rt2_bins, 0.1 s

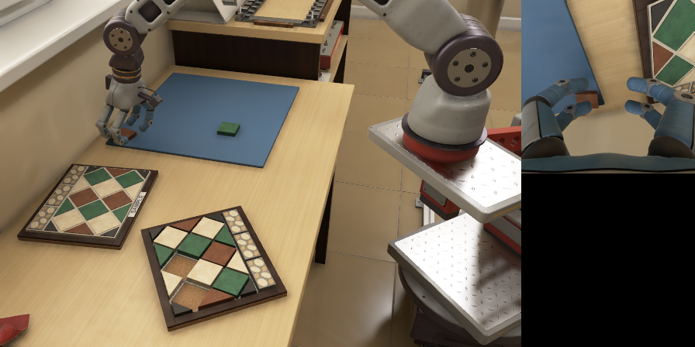R 900 -382 58, 12 -11 -99, 81 58 3, 48, tips 19 -32 130, 18 32 131, -18 32 131, -18 -32 130. Base. Camera 1085 645 670, -37 -72 -59, -89 46 0

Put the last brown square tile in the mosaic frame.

0 127 111 126 126 126 127 159 128 128 128 128 128 128 128 128 128 128 128 128 128 128 128
